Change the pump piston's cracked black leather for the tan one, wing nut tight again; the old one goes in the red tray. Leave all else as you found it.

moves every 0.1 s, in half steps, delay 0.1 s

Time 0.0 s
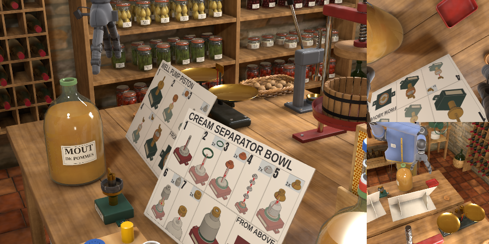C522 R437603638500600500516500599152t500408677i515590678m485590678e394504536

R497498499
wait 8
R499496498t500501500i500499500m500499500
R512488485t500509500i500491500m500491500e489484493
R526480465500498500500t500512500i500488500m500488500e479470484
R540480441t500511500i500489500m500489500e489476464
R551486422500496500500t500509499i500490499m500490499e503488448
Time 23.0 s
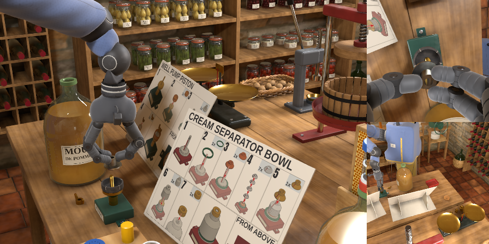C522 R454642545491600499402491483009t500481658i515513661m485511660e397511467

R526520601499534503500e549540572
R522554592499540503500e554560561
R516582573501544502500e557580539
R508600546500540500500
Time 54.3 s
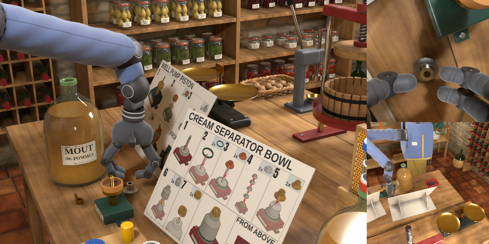C522 R460669568490599500401490498028t500474659i515524660m485524660e398543494

R499518503
R498520501
R496522501
R496520501
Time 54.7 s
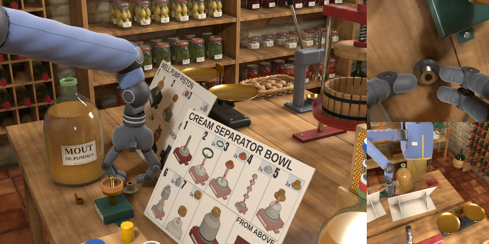C522 R460674568489599500401489498028t500474659i515524660m485524660e399546495

R498510501
hold
hold
hold
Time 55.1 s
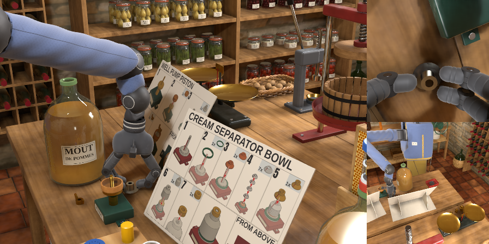C522 R460676568489599500401489498028t500474659i515524660m485524660e400547495

Rt500504500i500496500m500496500
Ri500495500m500495500
Rt500504500i500495500m500495500
Rt500504500i500495500m500495500
Ri500495500m500495500
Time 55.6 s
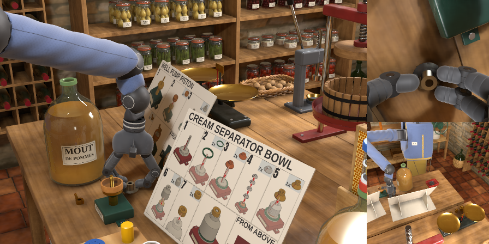C522 R460676568490599500401490498020t500477659i515520660m485520660e400547495

Rt500503500i500495500m500495500
Rt500499500i500495500m500495500
Rt500500499i500499500m500499500
Rt500502498i500498499m500498499
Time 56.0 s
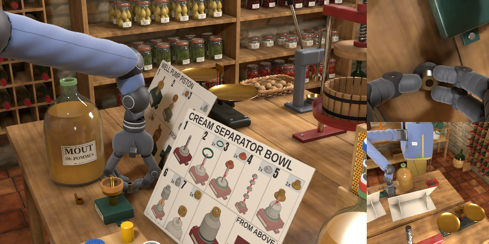C522 R460676568490599500401490498013t500479659i515515661m485515661e400547495

Rt500506497i500497498m500497498
R499494503t500508496i500496497m500495497
R497478503i500496497
R496456501t500507497i500495498m500494497
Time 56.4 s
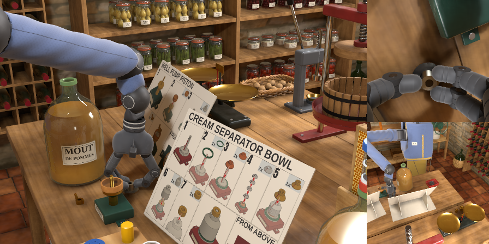C522 R460676568489599500401489498010t500482658i515514659m485514660e399546495

R497432499500494500500t500504499i500497499m500495498e487468500
R495416493500486500500e482454502
R493402481500480500500t500505498i500496499e473448495
R488400466500474500500t500506497i500495498m500494497e465448485
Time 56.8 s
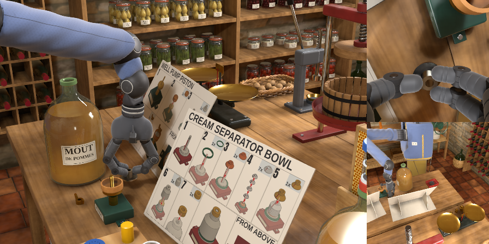C522 R460663567490599500401490493010t500482658i515514659m485514660e396539494

R483412442498470501500
R477434419498470501500t500507497i500494498m500493497
R474466410499474503500
R475488411499480503500e460500448
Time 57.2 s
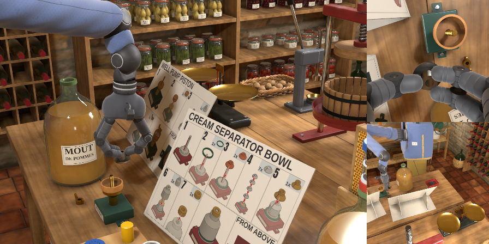C522 R456645554491600497404491472009t500482658i515513660m485514660e386529486

R481506435498486501500e474506463
R488512460498492501500
R493508481498496501500
hold
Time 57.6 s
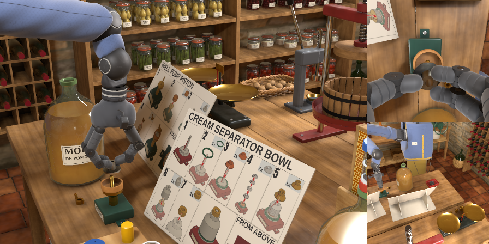C522 R453646539491599497408490461009t500482659i515513660m485514660e378530476

hold
hold
hold
R496500501497500499500
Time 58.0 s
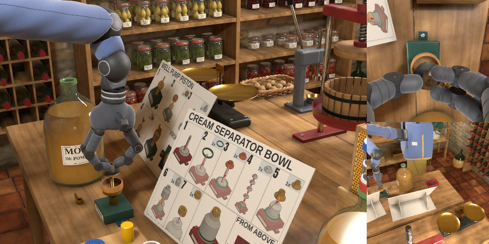C522 R452646538491599496409490461009t500482659i515513660m485514660e378530476

R496504501496500499500
R499508503496500499500
R499512503
R496520501501500497500
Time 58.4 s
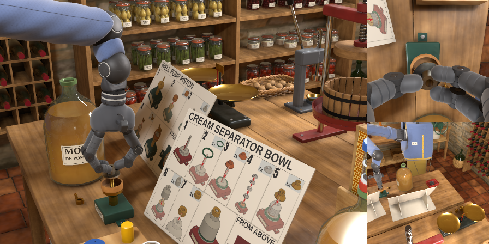C522 R452648539491599493409489461009t500482659i515513660m485514660e379530477

R496526501502500495500
R498528501504500494500
R498526501504500494500
R496516501
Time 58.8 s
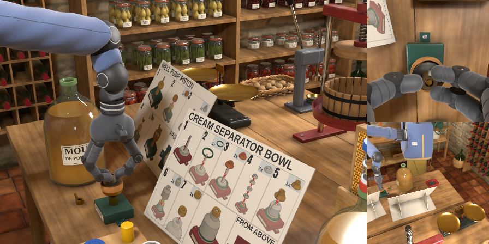C522 R452654538494600496408493461009t500482659i515513660m485514660e379534475

hold
hold
hold
R498496501t500505498i500496498m500495498
Rt500502499i500499499m500498499
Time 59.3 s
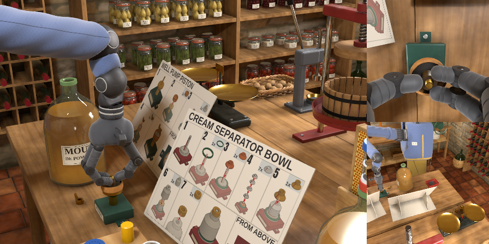C522 R452656539495600496408494461009t500482659i515513660m485514660e379536473

Rt500499500i500501500m500501500
Rt500498500i500502500m500502500
Rt500497500i500503500m500503500
Rt500496500i500504500m500504500
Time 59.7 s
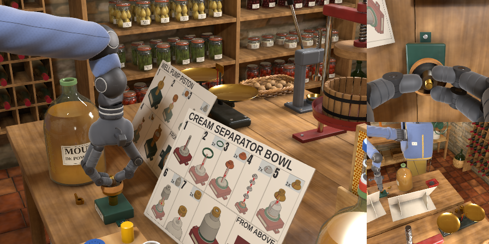C522 R452656539495600496408494461013t500480659i515515660m485515661e379536473

Rt500491499i500511499m500511499
Rt500493501i500509500m500508500
Rt500495500
Rt500499501i500502500m500501500
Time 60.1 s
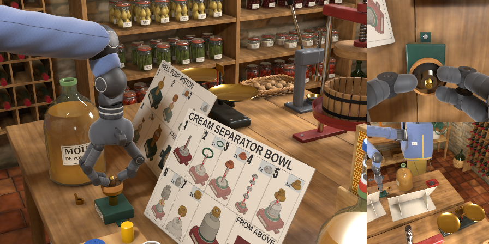C522 R452656539495600496408494461028t500473659i515523660m485523660e379536473

R498494501
R498474501t500501500e497490503
R493456505500498500500e490480502
R461456522502492499500t500502499e481484490
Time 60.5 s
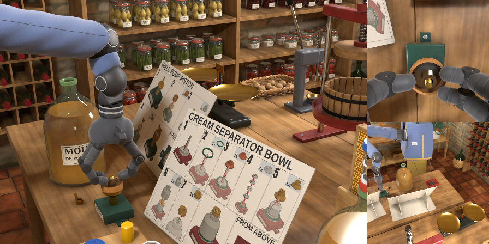C522 R452653538495600496408494461030t500472659i515525660m485524660e377533473

R427472539501482497500e475492479
R404504547503472497500e478508474
R403536550503466497500e486520473
R423572540506466498500e501536480
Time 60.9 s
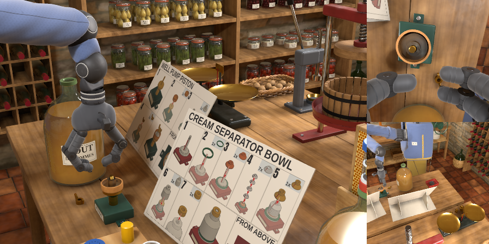C522 R436651547498600497416497446028t500474659i515525660m485524660e372533468

R448592527506468498500
R471586515504478501500e517562483
R487560505503488501500e515564482
R494530502502494499500e507546485
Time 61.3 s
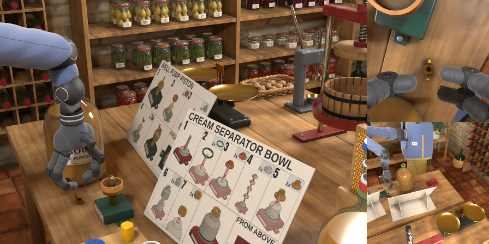C522 R427668552499600499428499430028t500474658i515525660m485524660e376544466

Re500520489
hold
hold
R501512502500510500500
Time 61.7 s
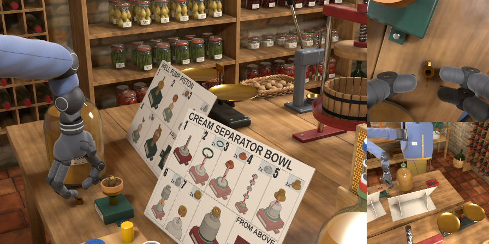C522 R427671552500600500429500429028t500474658i515525660m485524660e376546465

R501524502500518500500e509532495
R499526503500514500500e507540489
R498522501e505538492
R499520503
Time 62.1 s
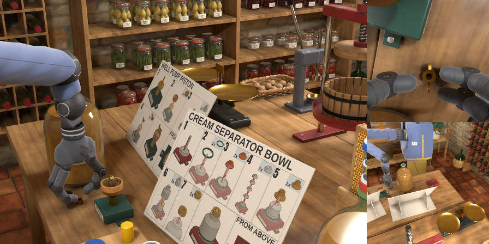C522 R427676552500600500423500436028t500474658i515525660m485524660e378552464

R497518503
R496512501
hold
hold
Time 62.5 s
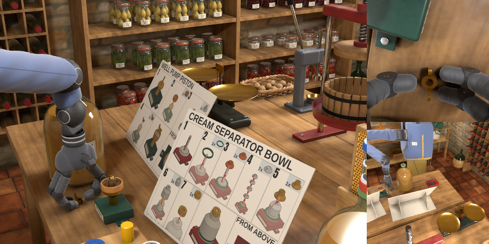C522 R427680552500600500423500436028t500474658i515525660m485524660e379554464

Rt500504500i500496500m500496500
Ri500495500m500495500
Rt500504500
Rt500503500i500495500m500495500
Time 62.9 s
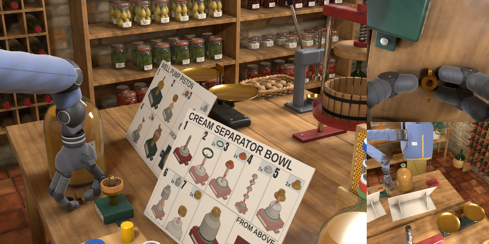C522 R427680552500600500423500436021t500477658i515521660m485521660e379554464

Rt500503500i500495500m500495500
Rt500503500i500495500m500495500
Rt500503500i500495500m500495500
Rt500504500i500495500m500495500
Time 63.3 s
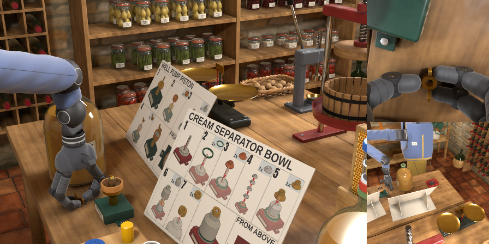C522 R427680552500600500423500436013t500480658i515516660m485515660e379554464

Rt500499500i500499500m500500499
Rt500501499i500499499m500499499
R499496503t500502498i500498498m500498498
R499478503t500503498m500498499
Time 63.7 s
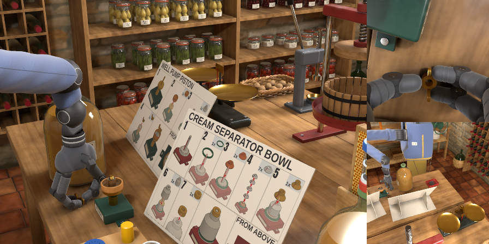C522 R427680552500600500423500436012t500480658i515514660m485514660e379554464

R498456501t500504499m500497499
R500434500500496500500t500503499
R504418499500494500500e481468494
R515404495500490500500i500497499e480462499
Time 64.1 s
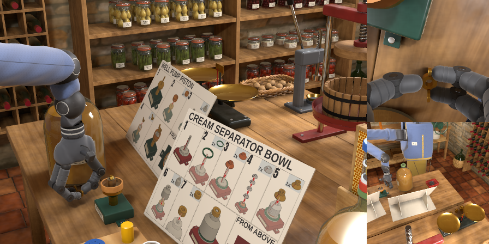C522 R428669552500600500425500434010t500481658i515514660m485514660e375549463

R529402487498486501500t500503498e480460497
R551414475498484501500e489468504
R571434466498484501500m500497499e497474510
R579464459498486501500
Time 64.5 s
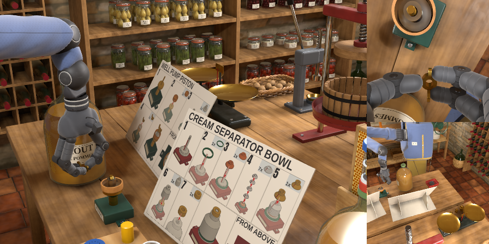C522 R436650548500600500432500427010t500482658i515514660m485514660e372541464

R577488460500488500500
R559504470500492500500
R536512481497496499500
R514508493497498497500
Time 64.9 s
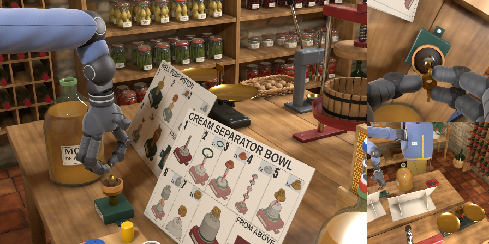C522 R451649540499600501438500422010t500481658i515514660m485513660e375541466

R502500499
hold
hold
R496502501
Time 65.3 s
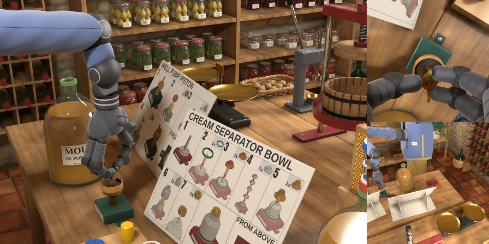C522 R453649539500600500438500421010t500481658i515514660m485514660e375542466

R496506501
R496508501
R497506503
R499506503
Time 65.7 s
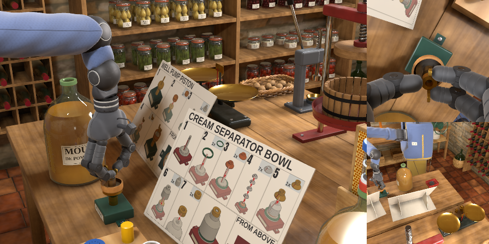C522 R452651539500600500438500421010t500481658i515514660m485514660e375543466

R498504501499506498500
R498500501499538498500e501506497
R498500501500572500500
R498500501500590500500e506514500
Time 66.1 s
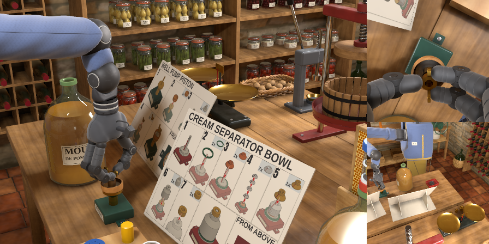C522 R452652539501600499429500430010t500481658i515513659m485513660e376543466

R498498501500592500500
R498498501500592500500
R498500501500592500500e503514497
R498498501500590500500
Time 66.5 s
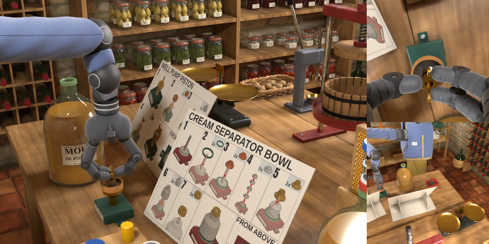C522 R453652539500600500400500491010t500481658i515513659m485514660e376546465

R498498501498590501500
R498500501498590501500e504512499
R496498501499592498500
R496498501499592498500
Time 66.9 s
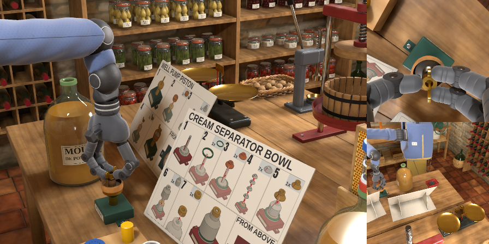C522 R452653538500600500423500564010t500481658i515513659m485513660e376549464

R498498501500590500500e504512499
R498498501500592500500e499488504
R496498501500586500500e498482505
R498498501500552500500
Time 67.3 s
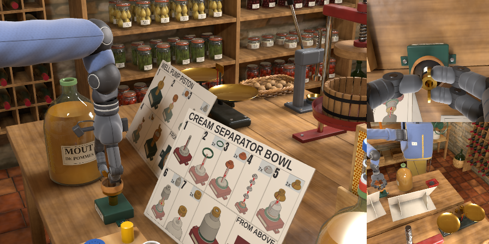C522 R452653538500600500481500598010t500481658i515513659m485513660e376547464

R499498503500518500500
hold
hold
Rt500503500
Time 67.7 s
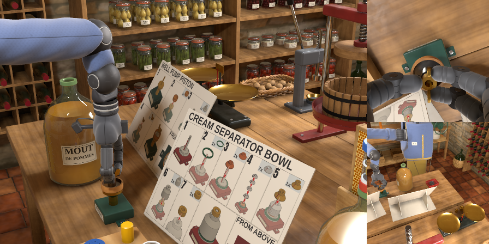C522 R452653538500600500497500600011t500481658i515513660m485514660e376547464

Rt500501500i500499500m500499500
R498498501t500499500i500501500m500501500
Rt500498500i500502500m500502500
Rt500496500i500504500m500504500
Rt500495500i500505500m500505500
Rt500488502i500514500m500514500
Rt500484505i500522505m500521505
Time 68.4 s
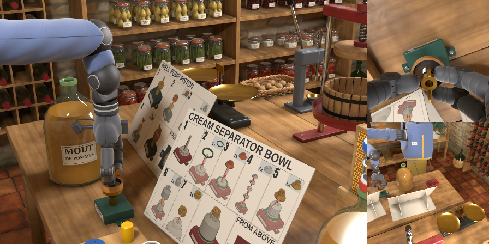C522 R452653538500600500497500600023t500475658i515519659m485520660e376547464

Rt500482513i500527518m500526518
Rt500483517i500516516m500516516
Rt500489513i500507510m500507510
Ri500503504m500503503
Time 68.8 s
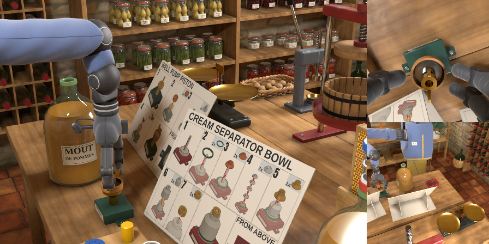C522 R452653538500600500496500600068t500453675i515544676m485544676e376547464

Rt500497502
Rt500500499m500503501
hold
hold
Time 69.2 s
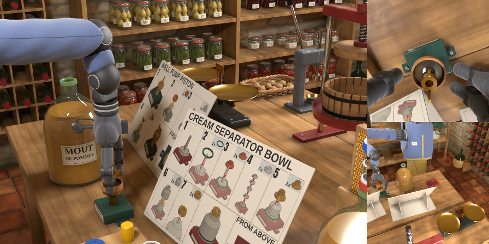C522 R452653538500600500496500600072t500452677i515547678m485546678e376547464

R496494506
R488474519e498468513
R480454533e496452518
R474462539e498470513
R470486541e506492511
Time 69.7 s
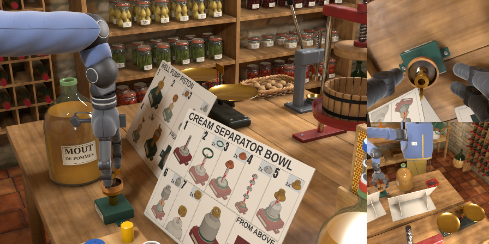C522 R450647543500600500496500600072t500452676i515547678m485546678e375540467

R475498543e514500514
R485498548e518496521
R508498550e529496532
R530496547t500503500e534494541
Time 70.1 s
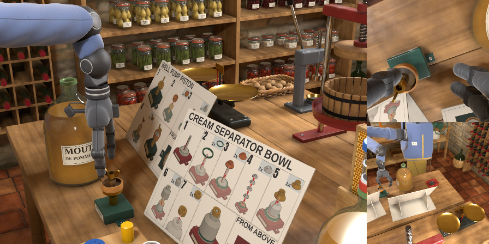C522 R446647552500600500496500600075t500450676i515547678m485546678e379538472

R547498525e530496536
R554498497t500504500
R544498467
R523498447
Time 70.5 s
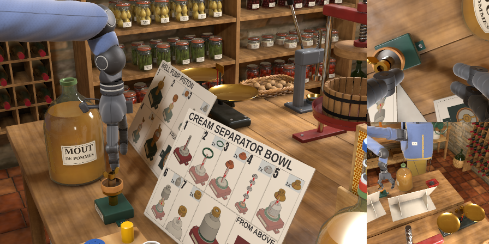C522 R456647555499600500497500600070t500454676i515547678m485546678e384538477

R493496445
R467496455t500497501
R447498477499500498500t500496501e467508461
R441498502t500496501
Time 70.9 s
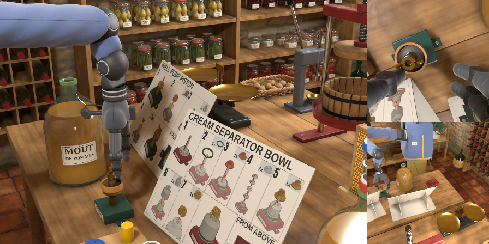C522 R454647544500600501496499600069t500455677i515547678m485546678e377540469

R451496530t500497500
R468498552
R498498558
R523498553e535488545
